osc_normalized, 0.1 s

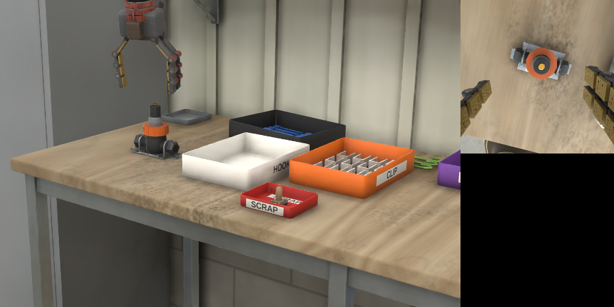R 707 -155 166, 19 2 -98, 10 -99 0, 116. Camera -793 -1046 505, 87 40 -28, 42 -91 1

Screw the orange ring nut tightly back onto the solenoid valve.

[-0.041, 0.011, 0.039, 0.009, -0.102, 0.033, -1.00]
